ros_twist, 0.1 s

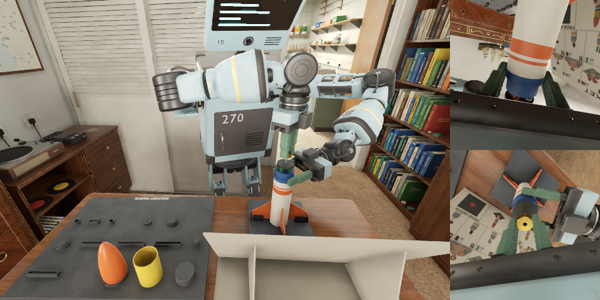R 469 -2 266, 0 0 -100, -55 84 1, 24. L 469 -2 187, 18 -97 -17, 98 18 0, 55. Base. Camera 910 -275 521, -87 20 -45, 23 97 -2

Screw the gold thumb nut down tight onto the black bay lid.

right_twist: {linear: {x: -0.001, y: 0.002, z: -0.011}, angular: {x: 0.00, y: 0.00, z: 0.00}}
right_gripper: {position: 0.016}
left_twist: {linear: {x: 0.000, y: 0.000, z: 0.000}, angular: {x: 0.00, y: 0.00, z: 0.00}}
left_gripper: {position: 0.049}
cmd_vel: {linear: {x: 0.000, y: 0.000}, angular: {z: 0.00}}
